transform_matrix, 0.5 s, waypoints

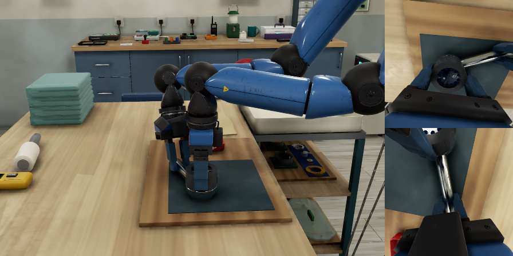R 597 -175 31, -7 30 -95, 98 22 0, 24. L 567 -46 61, 0 -1 -100, -24 -97 0, 72. Base. Camera 734 749 473, -17 -92 -34, -98 18 -1
right matrix: -0.211 0.975 -0.069 0.597 0.929 0.222 0.297 -0.175 0.305 -0.002 -0.952 0.031; gripper: 0.024
left matrix: 0.971 -0.239 0.003 0.567 -0.239 -0.971 -0.005 -0.046 0.004 0.004 -1.000 0.061; gripper: 0.072
base: 0.000 0.000 0.000

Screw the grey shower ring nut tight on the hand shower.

right matrix: -0.198 0.978 -0.070 0.597 0.930 0.210 0.301 -0.176 0.309 -0.005 -0.951 0.031; gripper: 0.012
left matrix: 0.970 -0.244 0.002 0.567 -0.244 -0.970 -0.005 -0.046 0.003 0.004 -1.000 0.062; gripper: 0.084
